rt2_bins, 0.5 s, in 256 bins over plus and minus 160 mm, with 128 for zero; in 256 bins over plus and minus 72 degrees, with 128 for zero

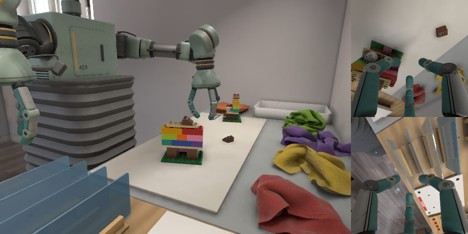R 322 -400 190, 0 0 -100, 57 -82 0, 47, tips 0 -32 147, 28 16 147, -27 16 146. L 511 101 144, 7 2 -100, 29 96 4, 47, tips 0 31 146, 28 -15 147, -27 -15 146. Base. Camera 758 -608 317, -45 86 -24, 89 46 0

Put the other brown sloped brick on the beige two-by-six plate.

0 128 128 128 128 128 128 170 128 128 128 128 128 128 128 128 128 144 180 98 125 131 193 171 128 128 128 128 128 128 128 128 128 128 128 128
